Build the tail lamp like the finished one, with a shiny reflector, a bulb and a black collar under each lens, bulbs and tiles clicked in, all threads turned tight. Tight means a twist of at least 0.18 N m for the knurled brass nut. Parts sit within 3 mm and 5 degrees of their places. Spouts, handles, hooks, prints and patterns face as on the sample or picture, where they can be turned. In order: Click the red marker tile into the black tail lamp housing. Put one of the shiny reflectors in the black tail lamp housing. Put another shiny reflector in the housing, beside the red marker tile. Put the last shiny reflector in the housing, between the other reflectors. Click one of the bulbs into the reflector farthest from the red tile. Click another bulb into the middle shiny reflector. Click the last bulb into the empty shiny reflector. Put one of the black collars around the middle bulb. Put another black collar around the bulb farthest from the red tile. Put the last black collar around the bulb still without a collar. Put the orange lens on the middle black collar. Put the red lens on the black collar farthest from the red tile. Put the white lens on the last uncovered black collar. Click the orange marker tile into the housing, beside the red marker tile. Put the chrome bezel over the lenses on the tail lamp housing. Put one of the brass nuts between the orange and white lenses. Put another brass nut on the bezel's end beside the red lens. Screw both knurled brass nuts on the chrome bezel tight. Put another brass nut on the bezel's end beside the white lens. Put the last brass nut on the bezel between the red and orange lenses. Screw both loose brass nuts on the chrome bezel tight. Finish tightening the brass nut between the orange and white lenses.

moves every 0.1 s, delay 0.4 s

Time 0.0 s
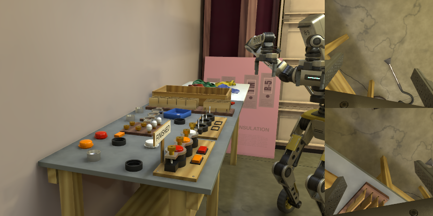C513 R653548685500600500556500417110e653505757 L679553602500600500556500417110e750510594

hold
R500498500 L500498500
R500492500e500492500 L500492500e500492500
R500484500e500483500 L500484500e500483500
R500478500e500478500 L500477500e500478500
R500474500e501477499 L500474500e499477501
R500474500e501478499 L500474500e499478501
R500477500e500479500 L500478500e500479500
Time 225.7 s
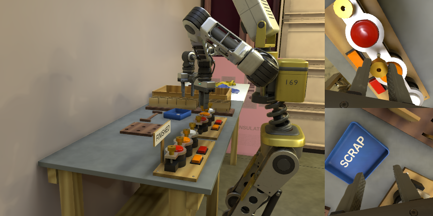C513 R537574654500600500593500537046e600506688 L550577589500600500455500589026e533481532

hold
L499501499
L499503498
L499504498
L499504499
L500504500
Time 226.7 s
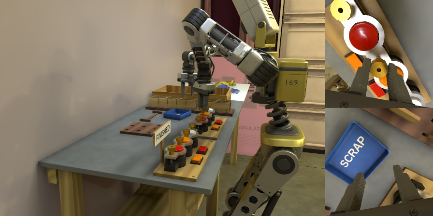C513 R537574654500600500593500537046e600506688 L550579589500600500455500589026e533482533

L500504500
L500505500
L500505500
L499503499
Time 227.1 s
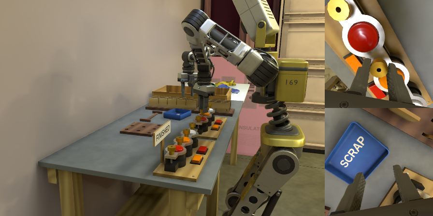C513 R537574654500600500593500537046e600507688 L550581589500600500455500589026e532483534

hold
hold
R505500496500498500496
R512500491500496500500
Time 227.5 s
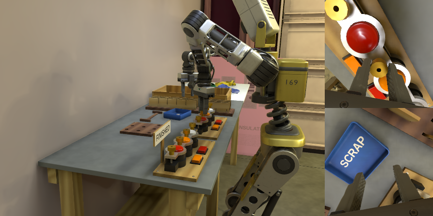C513 R537574654500600500593500537046e600506688 L550582589500600500455500589026e532484534

R523500483500492500500
R533501476500488500500
R540502471500484500500
R542503470500483500500
R538505473500485499500e509500503
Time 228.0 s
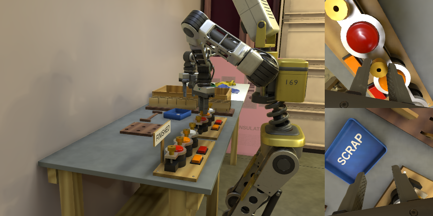C513 R541574652500600500591500540042e602507689 L550582589500600500455500589026e532484534

R531507478500489499500e504499501
R520511485499494499500e500501500
R511513492
R504513497
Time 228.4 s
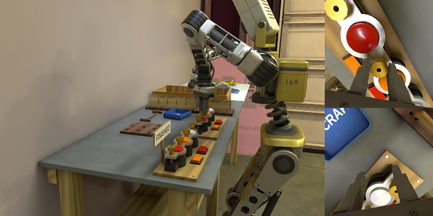C513 R558575640499600500580500560042e608508690 L550582589500600500455500589026e532484534

R501512499
R500507500500500500500
hold
R499500500
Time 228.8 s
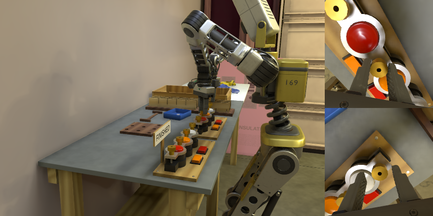C513 R565581634500600500575500566042e607509691 L550582589500600500455500589026e532484534

R499500500
hold
hold
L500500500
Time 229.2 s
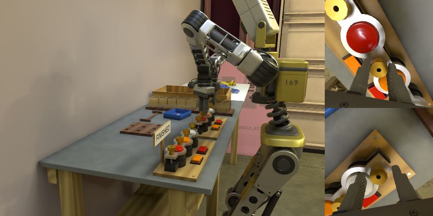C513 R565582634500600500575500566042e607509691 L550582589500600500455500589026e532484534

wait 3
R500500500500478500492 L499502500500497500510
R500500500500456500500 L499503499500493500508
R500500500500447500500e500499500 L499503499500492500500
R500500500500447500500 L500501500500492500500
R500500500500447501500 L501500500500492500500
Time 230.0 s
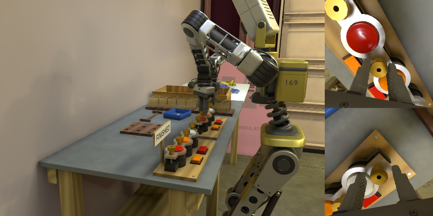C513 R565582634500600500567500574037e607510691 L550583589500600500454500589037e532484534

R500500500500446501500 L500500500500492500500
R500500500500446500500e500498500 L500500500500492500500
R500500500500446500500 L500500500500492500500
R499500500500447500500 L500500500500492500500
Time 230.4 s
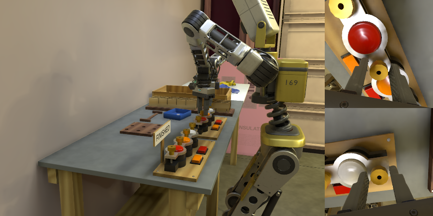C513 R565582634500600500505500600034e607510691 L550583589500600500445500583034e533483535

R500501500500447500500 L500500500500492500500
R500500500500446500500e500498500 L500500500500492500500
R500500500500446500500 L500500500500492500500
R500500500500446500500 L500500500500492500500
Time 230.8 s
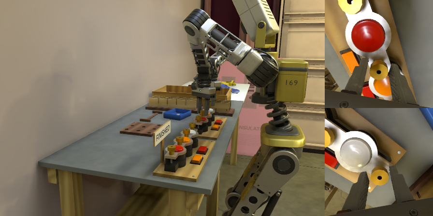C513 R565582634500600500426500567034e607510691 L550583589500600500434500575034e534482535

R500500500500449500500 L500500500500493500500
R500500500500461501500e501499500 L500500500500494500500
R500500500500474500500 L500500500500496500500
R500500500500481500500 L500500500500497500500
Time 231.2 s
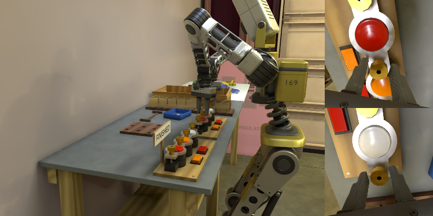C513 R565582634500600500400500495034e607511691 L550583589500600500426500567034e535481536

R500500500500483500500 L500500500500498500500
R500500500500483500500 L500500500500498500500
R500500500500487500487 L500500500500501500487
R500501500500513500500 L500500500500521500500
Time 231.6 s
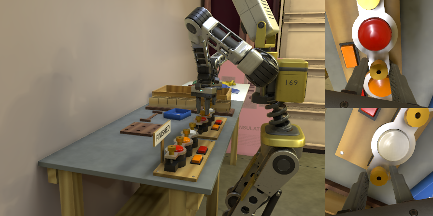C513 R565582634500600500411500454034e607510691 L550583589500600500422500562034e536480536

R500501500500541500500e500498500 L500500501500544500500
R500501500500555500500 L500501500500555500500
R500501500500557500500 L500501500500557500500
R500501500500557500500e499499500 L500501500500557500500
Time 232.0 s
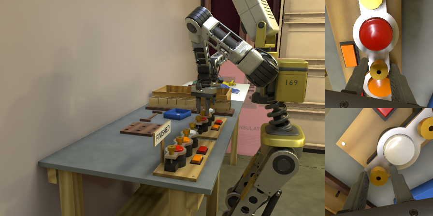C513 R565582634500600500421500439027e607511691 L550583589500600500423500564025e535481536

R500501500500557500500 L500501500500557500500
R500501500500557500500 L500501499500557500500
R500501500500558500500e500499500 L500501499500557500500
R501501500500558500500 L500501499499557500500
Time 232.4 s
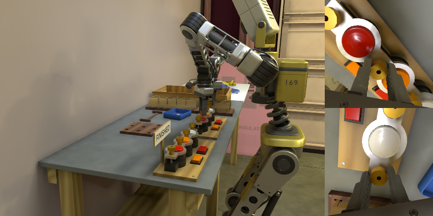C513 R565582634500600500401500512026e607511691 L550583589500600500491500600025e529488533

R501501500500557500500 L500501499500557500500
R501501499499557500500e500499500 L500501499500557500500e496509497
R501501499499557500500 L500501498500557501500
R501502499500557500500 L500501498500557500500
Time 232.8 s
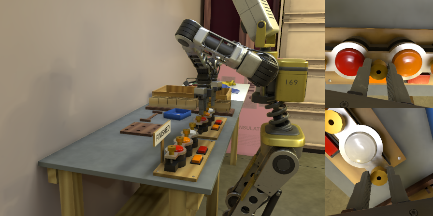C513 R565582634500600500443500582026e606510691 L550583589500600500568500573025e525494530

R501502499500557500500e499500500 L499501498499557500500
R501502499499557500500 L499501498499557501500
R501502499499557500500e500498499 L499501498499557501500
R501502499499557500500 L499501499499557501500
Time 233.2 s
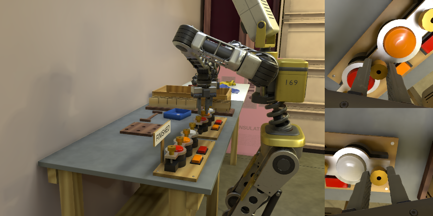C513 R565582634500600501532500595026e606510691 L550583589500600501599500488025e523498529

R501502498499557500500 L499501499499557501500
R500502498499557500500e499500500 L498501499500557500500e498506498
R500502498499553500500 L498501499500554500500
R500502498499534500500 L498501499500534501500
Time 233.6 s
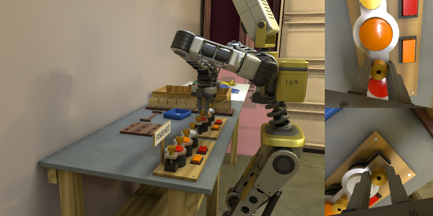C513 R565582634500600501587500549026e606509691 L550583589500600500566500425025e521503528

R500502498499513500500
L498501500500502500500
hold
hold
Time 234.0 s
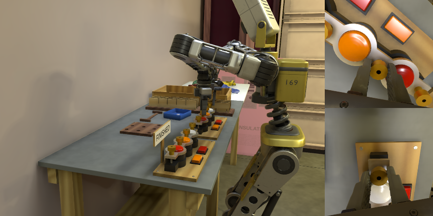C513 R565582634500600501596500470026e606509690 L550584589500600500491500400025e520505527

R499500500500500500500 L499500500500500500500
hold
hold
hold
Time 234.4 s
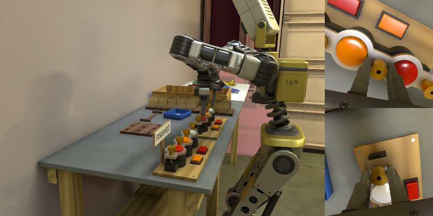C513 R565582634500600501595500468026e606509690 L550584589500600500488500401025e520505527

R500500500500500500500 L500500500500500500500
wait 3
R500500500500496500510 L499500500500495500510
R500501499499477500508 L499501500500476501500
R500501499499457500500 L499501500500456501500
R500501499500447500500e499500500 L500501500500447500500
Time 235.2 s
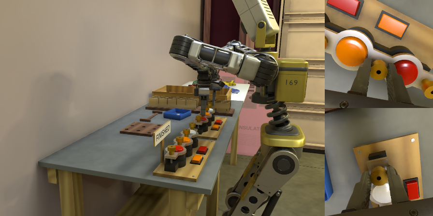C513 R565582634500600501595500468026e606510691 L550584589500600500487500401025e520505527

R500501499500444500500 L499500500500444499500
R500500499500443500500 L499500500500443500500e504490503
R500500501500443500500 L500500500500443500500
R500500501500443500500e500500500 L501500500500443500500
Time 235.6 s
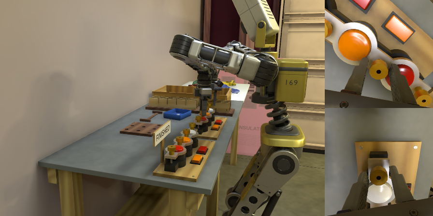C513 R565583634500600500598500519034e606510691 L550584589500600500539500408035e521504528

R500500500500444500500 L500500499500444500500
R500500499500456501500 L500500500500457500500
R500500500500471500500 L500500500500472500500
R500500500500480500500e500496499 L500500500500479500500
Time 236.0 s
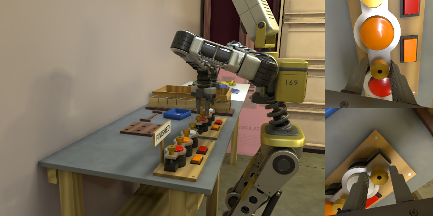C513 R565583634500600500551500586034e606511691 L550584589500600500595500468035e522500529

R500500500500482500500 L500500500500481500500
R500500500500481500500 L500500500500481500500e503494502
R500500500500479500500 L500500500500480500500
R500500500500467500500 L500500500500468500500
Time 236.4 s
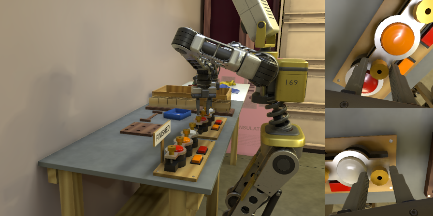C513 R565583634500600500507500600034e606511691 L550584589500600500599500513035e523498529

R500500500500453500500 L500500500500453500500
R500500500500445500500 L500500500500445500500
R500500500500445500500e501499500 L500500500500445500500e508486505
R500500500500457500500 L500500500500457500500
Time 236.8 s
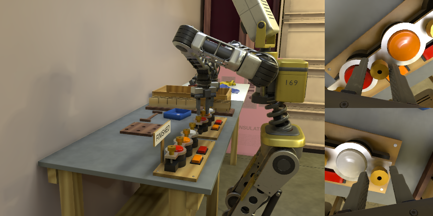C513 R565583634500600500476500597034e606510691 L550584589500600500590500543035e524496530

R500500500500472500500 L500500500500471500500
R500500500500479500500 L500500500500479500500
R500500500500481500500 L500500500500481500500
R500500500500481500500 L500500500500482500500
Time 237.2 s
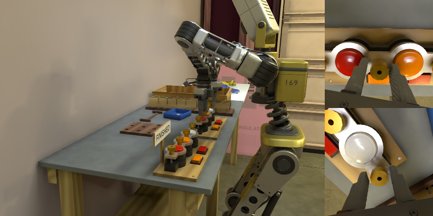C513 R565583634500600500416500554034e606511691 L550584589500600500535500594035e527491532

R500500500500482500500 L500500500500482500500
R500500500500482500500e500499500 L500500500500481500500
R500500500500481500500 L500500500500481500500
R500500500500481500500 L500500500500482500500
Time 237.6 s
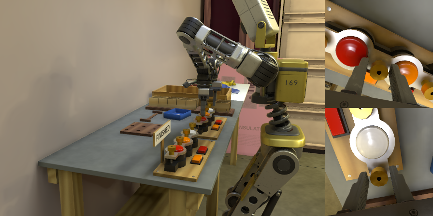C513 R565583634500600500403500524034e606511691 L550584589500600500504500600035e528489532

R500500500500482500500 L500500500500482500500
R500500500500482500500 L500500500500481500500
R500500500500479500500e500498500 L500500500500479500500
R500500500500467500500 L500500500500467500500
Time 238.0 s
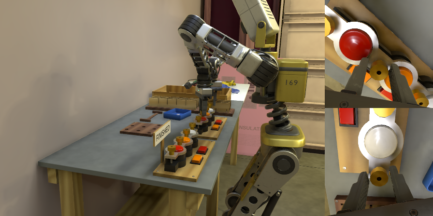C513 R565583634500600500400500493034e606511691 L550584589500600500473500596035e530487533

R500500500500458500487 L500500500500458500487
R500500500500487500500 L500500500500488500500
R500500500500529500500e500499500 L500500501500529500500
R499500500500552500500 L500500500500552500500
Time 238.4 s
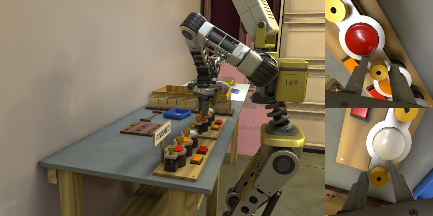C513 R565583634500600500406500466034e606511691 L550584589500600500447500585035e532484535

R500500500500555500500e501497500 L500500500500555500500
R500500500500543500500 L500500500500543500500
R500500500500529500500 L500500500500528500500
R500500500500521500500 L500500500500521500500
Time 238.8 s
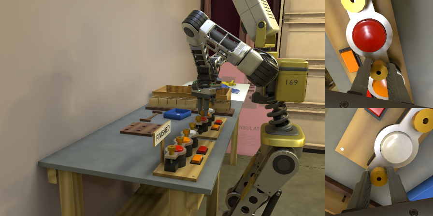C513 R565583634500600500405500469026e606512691 L550584589500600500450500586025e530486534

R500500500500519500500 L500500500500519500500
R500500500500518500500 L500500499500519500500
R501500500500520500500 L500500499500520500500
R501500500500533500500e501498500 L500500499500533500500
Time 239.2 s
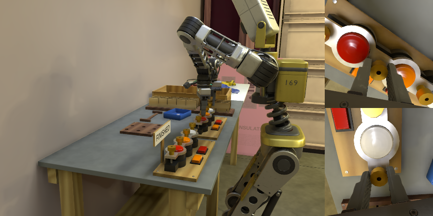C513 R565583634500600500403500525026e606511691 L550584589500600500504500600025e528490532

R501501500500546500500 L500500499500545500500
R501501500500541500500 L500500499500541500500
R501501500500528500500 L500499499500528500500
R501501500500521500500e500498500 L500499499500521500500
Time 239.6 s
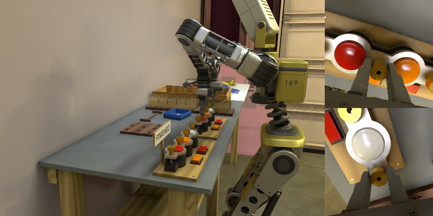C513 R565583634500600500415500553026e606511691 L550584589500600500534500594025e526493531

R501501500500519500500 L500499499500519500500
R501501500500519500500 L500499499500519500500
R501501500500520500500 L500499499500520500500
R501501500500532500500 L500499499500532500500
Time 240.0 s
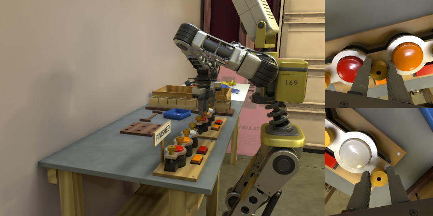C513 R565583634500600500457500590026e606511691 L550584589500600500579500561025e524496530

R501501499500547500500e500498500 L500499499500547500500e498505498
R501501499499555500500 L500499498500555500500
R501501499499557500500 L499499498500557500500
R501501499499557499500e500499500 L499499498500557500500
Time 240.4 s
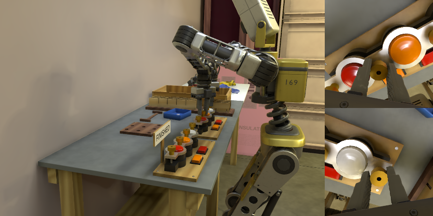C513 R565583634500600500491500600026e606511691 L550584589500600500595500530025e523498529

R501501499499557499500 L499499499500557501500
R501501498500557500500 L499499499500557501500
R501501498500557500500e498500499 L499499499500557500500
R501501498499557500500 L498499499500557500500
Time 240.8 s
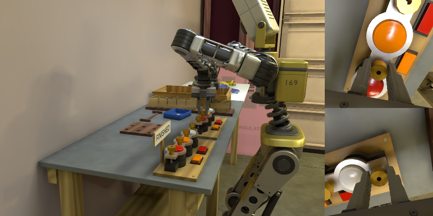C513 R565583634500600500558500581026e606511691 L550584589500600500592500460025e522501528

R500501498499555500500e500498499 L498499499500555501500e499503498
R500501498499536500500 L498499499500536501500
R500501498499514500500 L498499500500514500500
hold
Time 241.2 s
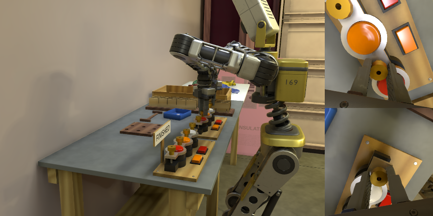C513 R565583635500600501599500511026e606510691 L550584589500600500532500405025e520505527

hold
R500500500500500500500 L500500500500500500500
hold
hold
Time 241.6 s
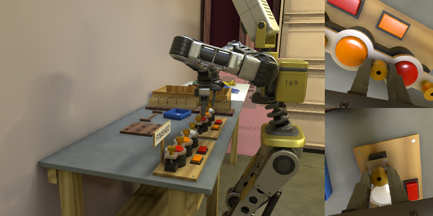C513 R565583635500600501595500469026e607510691 L550584589500600500489500401025e520506527

hold
R500500499499476500510 L499500500500476501510
R500501498499453500509 L498499500500453501500
R500501498500444500500e497501499 L499499500500443500500
R500500499501443500500 L500500499500443500500
R500499500500442500500e500498500 L500500499500443500500e504490502
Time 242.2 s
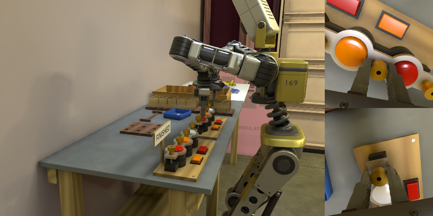C513 R565583635500600501596500471027e607510691 L550584589500600500492500400030e520505527

R500500500500443500500 L500500500501443500500
R499500500500443500500 L500500501501443500500
R500500500500443500500e501500500 L500500500500443500500e504490503
R500500500500443500500 L500500500500443500500
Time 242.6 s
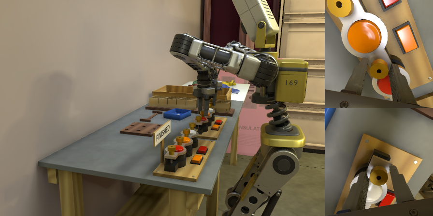C513 R565583634500600500586500551035e606511691 L550584589500600500568500426035e521502528

R500500500500443500500 L500500500500443500500
R500500500500443500500e501500501 L500500500500443500500
R500500500500443500500 L500500500500443500500
R500500500500443500500 L501500500500443500500e507486505
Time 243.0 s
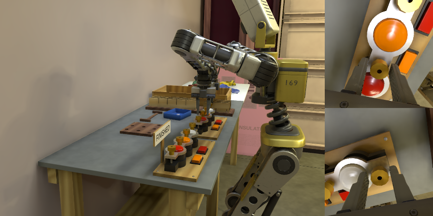C513 R565583634500600500520500598035e606511691 L550584589499600500600501501035e523498529

R500500500500443500500 L500500500500443500500
R500500500499443500500e501501500 L500500500500443500500
R500500500500443500500 L500500500500443500500
R500500500500443500500e500500500 L500499500500443500500
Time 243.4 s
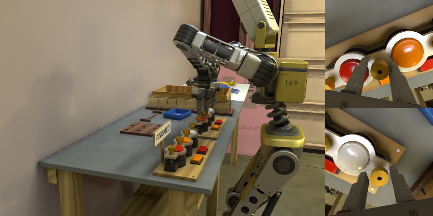C513 R565583634500600500433500574035e606511691 L550584589500600500558500581035e525494531

R500500500500442500500 L500500500500443500500
R500500500500442500500e500500500 L500500500500443500500
R500500501500451500487 L500500500500450500487
R500500500500490500500 L500500500500489500500
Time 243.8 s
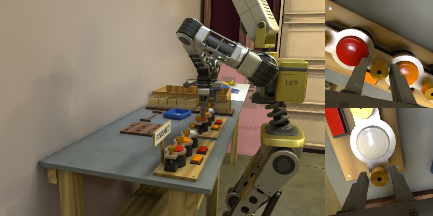C513 R565583634500600500401500510035e606511691 L550584589500600500489500599035e529488533

R500500500500531500500e500499500 L500500500500532500500
R499500500500552500500 L500500500500553500500
R500500500500557500500e501498500 L500500500500557500500
R500500500500558500500 L500500500500557500500e491512494
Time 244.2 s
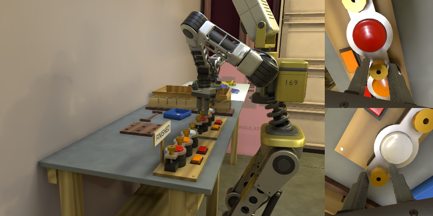C513 R565583634500600500419500442026e606512691 L550584589500600500426500567025e532484535

R500500500500557500500 L500500500500557500500
R500500500500557500500 L500500499500557500500
R500500500500557500500e500501500 L500500499500557500500
R501500500500557500500 L500500499500557500500
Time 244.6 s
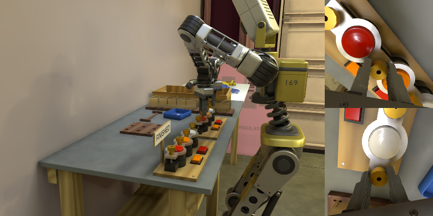C513 R565583634500600500403500522026e606511691 L550584589500600500501500600025e528490532

R501500500500557500500e501498500 L500500499500557500500
R501500500500558500500 L500500499500557500500
R501500499500557500500 L500500499500557500500
R501500499500557500500e500499500 L500500498500557500500e497508497
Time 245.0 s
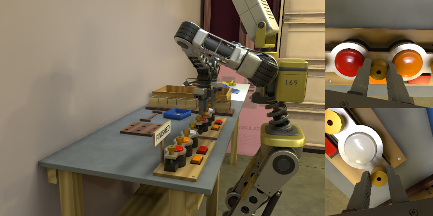C513 R565583634500600500442500582026e606511691 L550584589500600500568500573025e524495530

R501500499499557500500 L499500498500557500500
R501500499499557500500e500499499 L499500498500557500500
R501501499499557500500 L499500498499557500500
R501501498500557500500 L499500499499557501500
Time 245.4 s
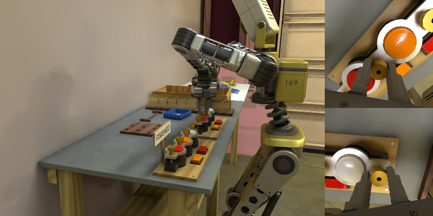C513 R565583634500600500532500595026e606511691 L550584589500600500599500488025e522500529

R501501498499557500500e500498499 L499500499500557501500
R501501498499557500500 L498500499500557500500
R500501498499553500500 L498500499500554500500e499504498
R500501498499534500500 L498500499500534500500
